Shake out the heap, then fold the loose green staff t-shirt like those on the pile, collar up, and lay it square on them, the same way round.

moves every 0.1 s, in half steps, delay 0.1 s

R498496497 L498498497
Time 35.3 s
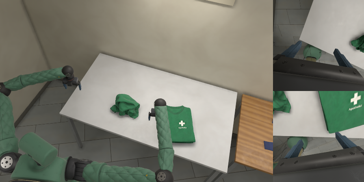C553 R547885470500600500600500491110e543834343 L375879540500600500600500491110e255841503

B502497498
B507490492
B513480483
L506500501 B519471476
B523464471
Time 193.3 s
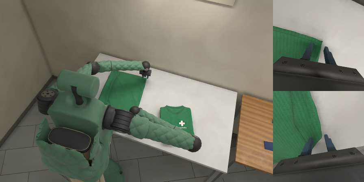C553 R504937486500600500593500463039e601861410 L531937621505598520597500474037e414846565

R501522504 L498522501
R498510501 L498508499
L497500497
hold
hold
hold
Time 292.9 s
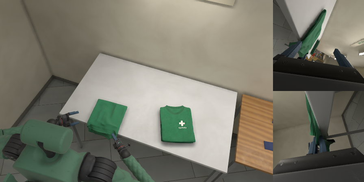C553 R457941467447499585500600502008e551897321 L385921491588518544508403524110e232865414

L508562438530502490500
L518578445528500490500
L529580463524500489500e547566506
L536572480518500489500
L532554489512500490500
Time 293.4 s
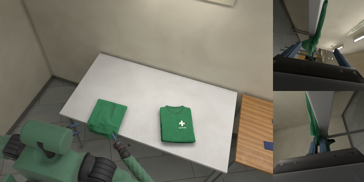C553 R457940467447499585500600502008e551897321 L389939480589500546499400502110e239874413

L525540491508500492500
L513516494
L503502497
hold
L499498498
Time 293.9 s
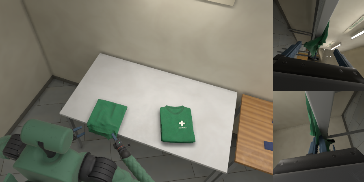C553 R457941467447499585500600502008e551897321 L394946479588493546494400497110e246883414

hold
hold
L502498499
L502498499
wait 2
L507498502
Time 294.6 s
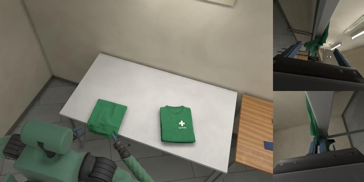C553 R457941467447499585500600502008e551897321 L394946479588493546494400497110e246883414

L516498504
L523498508
L527496509
L530496510
L530498510
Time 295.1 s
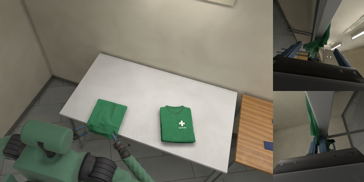C553 R457941467447499585500600502008e551897321 L399946481588493546494400497110e249886415

L530498510
L532496510
L534494509
L532492510
L525492508501500502500
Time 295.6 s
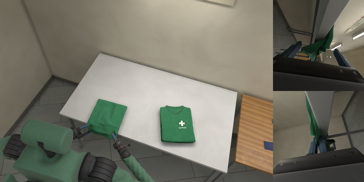C553 R457941467447499585500600502008e551897321 L409946485588493546494400497110e256892417

L518488505
L511478501499500502500
L504470499497500505500
L499474496
L496482495
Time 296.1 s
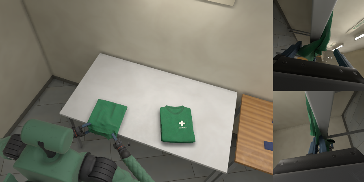C553 R458941467447499585500600502008e551897321 L411941486589496546497400498110e256893416

L499490496
hold
hold
hold
hold
L497498497500498500460
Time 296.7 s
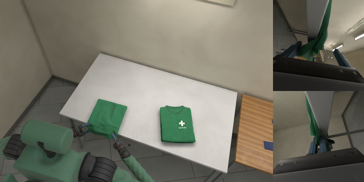C553 R458941467447499585500600502008e551897321 L411940485589496546497400498110e256892415

L495498495501498502460
L494498493501500502460
L493498491499500502460
L493500491499500502460
L493500491501500502460
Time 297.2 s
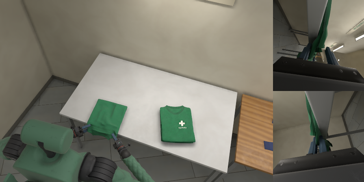C553 R458941467447499585500600502008e551897321 L410940484588498547499400499038e255892413

L493500491501500502490
L496500493500500500495
L497498497500500500495
L499498498500500500490
L499498498500500500490
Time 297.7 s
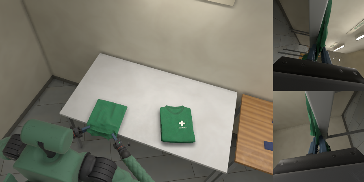C553 R458941467447499585500600502008e551897321 L409941483588499547499400499010e253892412

L500498500500500500495
L500498500500500500495
hold
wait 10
R499490498494500502500 L499490498495500504500
R499482498487500504500 L499482498487500506500
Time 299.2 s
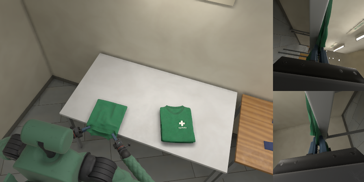C553 R458941467447499585500600502008e551897321 L409941483588499547499400499007e254892413

R499474498479500506500 L499474498479498506500
R499470498475500509500 L502468499475498507500
R500466500474500509500 L503464497474500509500
R500464500474500509500 L503462497474502509500
R500462500474500509500 L500462500474500509500e561572384
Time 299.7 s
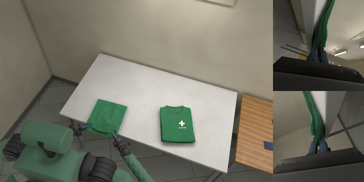C553 R458933467447514584493598480008e549897315 L409933483588516545507402521007e256900393

R501460502472500510500 L499462502472498510500e569566404
R501460504472500510500 L497462503472498510500e562552437
R501460504474500509500 L499460504474498509500
R500460506474500509500 L501460504474498509500
R500456506471498508500 L501456504471498508500
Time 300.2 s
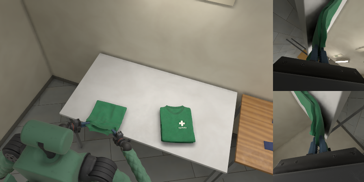C553 R458924468445528579485589457008e543902312 L409924484586533540514411543007e269911378

R501454504473498507500 L499456502471498508500
R501452504474500509500 L501454502474500509500e507498554
R501452504474500509500 L501452502474500509500e502494566
R502450506473498507500 L499450504474498509500
R501448504471498508500 L501446502471498508500
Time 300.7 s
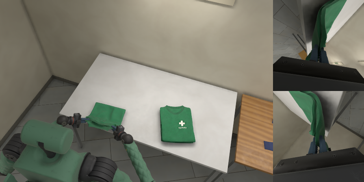C553 R459911470441544567478572434008e543903321 L409911485581551529521429567007e274913390

R501446504472498510500 L501446502471500508500
R499442502472498510500 L500442500472500510500
R499438502473498507500 L499440498474500509500
R500436500473498507500 L499436496473500507500
R500432500474498509500 L499432496471498508500e527490576
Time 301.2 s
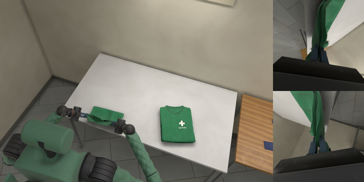C553 R459896471436556553474550417008e549900336 L410896486576563515525450583007e278911408

R499430498474498509500 L499430496471498508500e532490578
R499430496473498507500 L498432494473500507500e530486577
R498432492477498506500 L497432490477500506500e525484570
R497432488479498506500 L497430488481498505500e526484563
R495432483481500505500 L497432482481500505500e525484560
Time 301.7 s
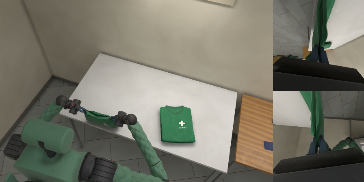C553 R459878471431562538473526407008e554895351 L410878485571570499526474593007e284908427

R495432481483500505500 L496432476481500505500e524482558
R496434478483498507500 L495432474483498505500e525482553
R496436476483498507500 L495436474485498504500e524484549
R494438472487498504500 L494440471487500504500e520484544
R493440467490498503500 L492440465488500503500e512480542
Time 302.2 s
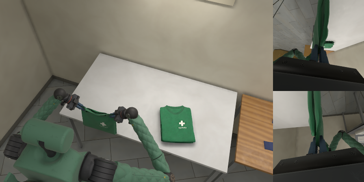C553 R458862466428564528472510404008e557890360 L409862480568573490526489596007e288904438

R489442460490500503500 L491442459490500501500e482458547
R488448458490500503500 L490448455490500501500e472454543
R489456461492498502500 L490458463492500502500e490470530
R493470473 L493472473494500502500
R496486487499500502500 L496486485
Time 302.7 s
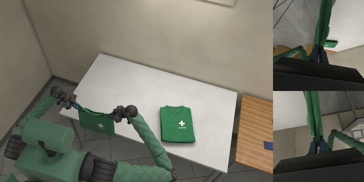C553 R456848456427564522473501404008e561885365 L407848470566573483526499597007e286895448

L498494494
hold
hold
hold
R497496497
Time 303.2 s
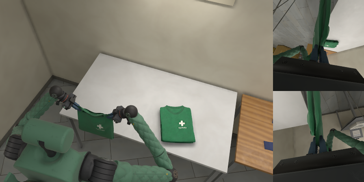C553 R456847455426564521473500404008e561885364 L407847468566573482526500597007e286895449

L497496497
hold
L497498497
L497498497
hold
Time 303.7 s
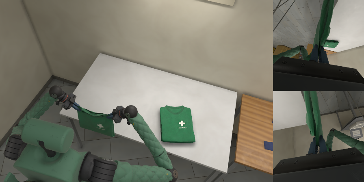C553 R456847455426564521473500404008e561885364 L406847468566573482526500597007e285895448

hold
hold
hold
hold
hold
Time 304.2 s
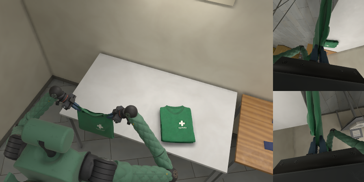C553 R456847455426564521473500404008e561885364 L406847468566573482526500597007e285895448

hold
hold
hold
hold
B500497501
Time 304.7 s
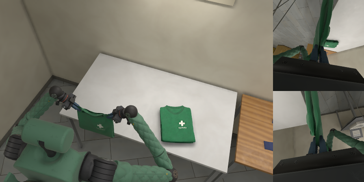C553 R456847455426564521473500404008e561885364 L406847468566573482526500597007e285895448

B500493501
B500489502
B500485503
B500480504
B501476505
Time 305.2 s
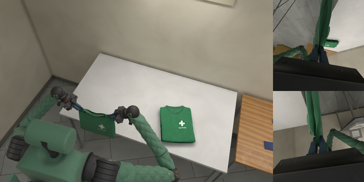C553 R460847454426564520474500404008e566885364 L410847466566573483525500597007e289895446

B501472506
B501468507
B501464508
B501460508
B501457509
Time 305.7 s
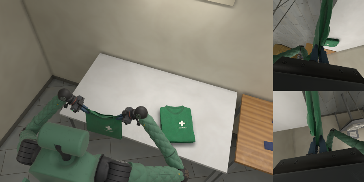C553 R475847451425564518476500403008e585885365 L426847462567573485522500597007e306895438

B501454510
B501451510
B502448511
B502446511
B501445511
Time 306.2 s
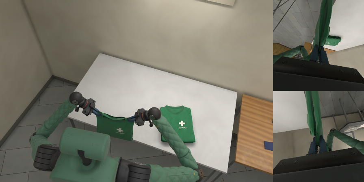C553 R495847448425564516480500402008e605885366 L445847457567573487519500598007e324895430

B501443512
B502439513
B502440513
B502438513
B502437513
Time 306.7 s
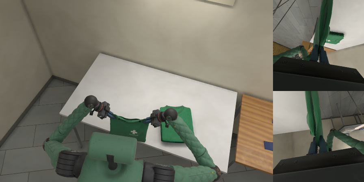C553 R522847445424564512485500401008e634885368 L471847452568573490514500599007e350895420

B502437513
B502438513
B502438513
B502437513
B502438513
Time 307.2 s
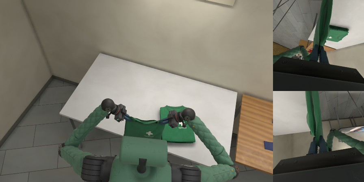C553 R553847444423564508490500400008e673885373 L502847448568573494509500600007e386895408

B502440513
B502441512
B502443512
B501446511
B501447511
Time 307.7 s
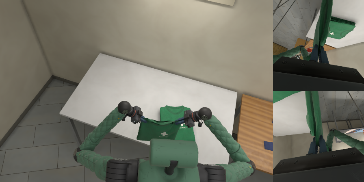C553 R579847444423564504495500400008e702885379 L528847446568573497504500600007e414895400

B502451511
B502455510
B501456509
B501459508
B501463508
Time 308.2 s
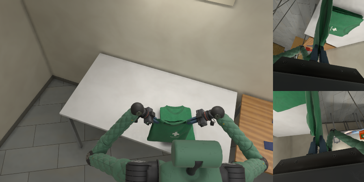C553 R599847445423564501498500400008e724885385 L548847445568573500500500600007e436895395

B501468507
B501472506
B500475505
B500479504
B501483503
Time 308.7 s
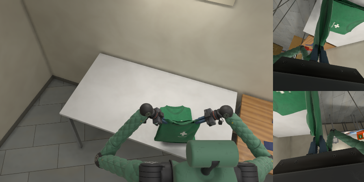C553 R611847446423564500500500400008e736885388 L560847444568573501498500600007e447895392

B501488503
B500493502
B500497501
hold
hold
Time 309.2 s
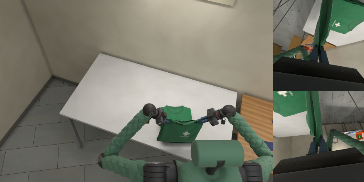C553 R614847446423564499501500400008e741885390 L563847444568573502498500600007e452895391

hold
hold
hold
hold
hold
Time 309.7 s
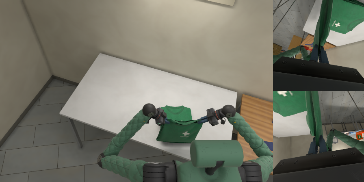C553 R614847446423564499501500400008e741885389 L563847444568573502498500600007e453895392

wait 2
R504506492 L504506494
R512516486 L512516490
R520524482498502500500 L518524488498502500500
R522528482 L520530488
R520532486498500500500 L518532490
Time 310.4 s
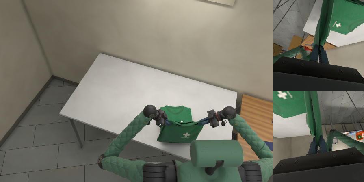C553 R617850444423564499501500400008e744885384 L565850443568573501498501600007e454896390

R514532490498500500500 L512532492498502500500
R508532496496502500500 L506532498496502500500
R504530504496502500500 L502530504496500498500e512516482
R502528514496500500500 L502528514496500498500
R502524524494500500500 L504526524494500500500
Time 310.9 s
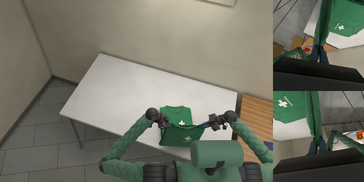C553 R621861443423563498499496400008e747886373 L569861443569572498500504600007e456901384

R503518530492500500500 L503518530492500500500
R501512532492500500500 L501512532492500500500
R499508534492500500500 L497506534492500500500
R499506536492500498500 L497504536492498500500
R497504538492500498500 L497504538492498500500
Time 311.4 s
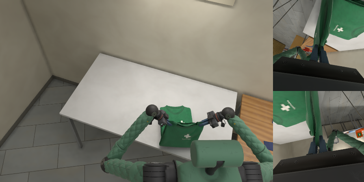C553 R621865453423563493500489401008e744887379 L570865452569572492500511599007e459901388

R497504536492500500500e473510534 L497506536492500500500
R497506536492500500500 L495508534492500500500e520498526
R497508534492500500500 L497508534492500500500e520500524
R499512530492500500500 L497512532492500500500e518498522
R500516528492502500500 L498516528492500500500
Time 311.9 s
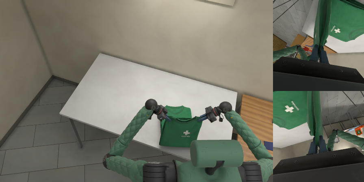C553 R621868463423563488500481402008e739889386 L570868463569571486500519598007e462900394

R498520526492502500500 L500520526492498500500
R498524526492500500500 L500524526492498500500
R500526526492500500500 L498526526492500500500
R500526526492500500500 L498526526492500502500
R498526526492500500500 L498526526490500502500
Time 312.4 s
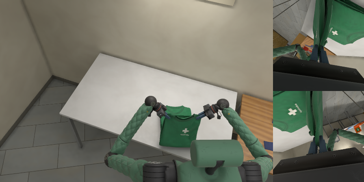C553 R621874470423562484499474403008e736890389 L570874470569570481500526597007e464901396

R498524526492500500500 L498524526492500500500
R500524526492500500500 L498524526492500500500
R500522526492500500500 L498524526492500500500e522504516
R498522526490500500500 L500524528490498500500
R498524528490500500500 L500522526490498500500
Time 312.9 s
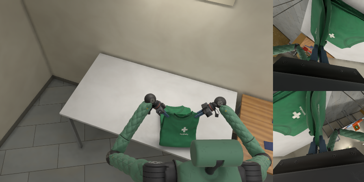C553 R621882479423560478500465406008e731892394 L569883479569568475500535594007e469901399

R500524528492500500500 L498522526492500500500e500482526
R500522526492502500500 L498524526492500500500e485470530
R498522526492502500500 L498522526492500500500e494476528
R498522524492500498500 L498520524492500500500e514492524
R500518518492500498500 L500518520492500500500
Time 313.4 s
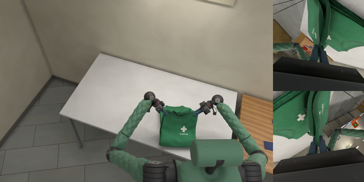C553 R621889486423558474499458409008e727893397 L569889486569566470500542591007e467897403

R500510512 L500512512
R500502504498500500500 L498504504
R500498500
L498496498
hold
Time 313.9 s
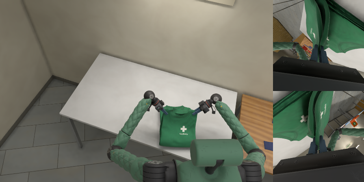C553 R621892490423557471499454411008e725893400 L569892489569565467500545589007e468897405

L498498498498500500500
L498498498
R498496498
R496496498
hold
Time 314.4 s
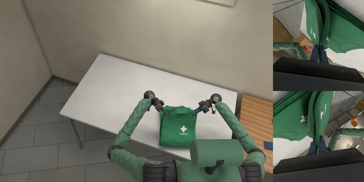C553 R621892490423557471499454411008e725893400 L569892489569565467500546589007e469897405

hold
hold
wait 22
R500496502498500500500 L498496502498500500500
R500496508496500500500 L498496506496498500500
R500496512494498502500 L500494512494498500500
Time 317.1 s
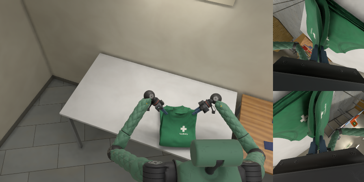C553 R621892490423557471499453412008e725893400 L569892490569564466500547588007e469897406

R498496514492498502500 L500494514492498500500
R500496516492500500500 L498496516490500500500
R500494518492500500500 L498496514490500500500
R500494516492498500500 L500496514492498500500e512488524
R500496516492498500500 L500496514494498500500e504482526
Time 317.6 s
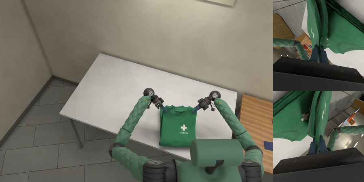C553 R621892496423553465501446416008e721891406 L569892495569561462498554584007e471895411

R498498516492498500500 L498496514492498500500e499478528
R498498516492500500500 L498498514492498500500e500478528
R500500516492500498500 L498500516492498500500e508484524
R500500516492500498500 L500502514492500500500
R500500512494500500500 L500500510494500500500
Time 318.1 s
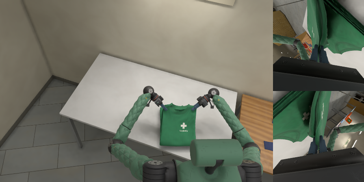C553 R621892501424551460501440420008e718890411 L569892500570558458498561579007e471891415

R500500508 L500498506
hold
R498496498500500500500
hold
L498498498
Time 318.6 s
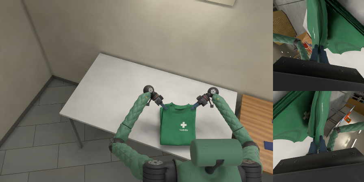C553 R621893502424550459501439421008e717890412 L569893501570558457497561579007e471890416

hold
hold
hold
R500496498 L500496500
hold
hold
L498498498
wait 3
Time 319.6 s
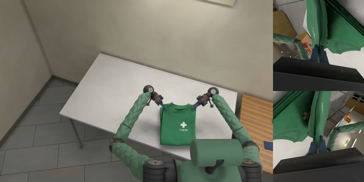C553 R621893502424550459501439421008e717890412 L569893501570558457497561579007e471890416

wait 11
R500498504496498500500 L500496502496500498500
R500498508494498500500 L498496508494500498500
R498496514494500500500 L498498512492500500500
R498496518492500500500 L498500516490500500500
R500500518490500500500 L500500516490500500500e518486526
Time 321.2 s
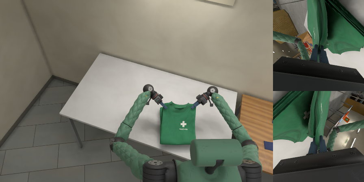C553 R621893505424549457502435424008e715889415 L569893503570555455498565576007e473890418

R500502516490500500500 L500502516492500500500e510480528
R498504514492500500500 L500504514492500500500e508478528
R498506514492500498500 L498506514492498500500e510480526
R500508514492500498500 L498508514492498500500e516484524
R500510512494500500500 L498510512492500500500
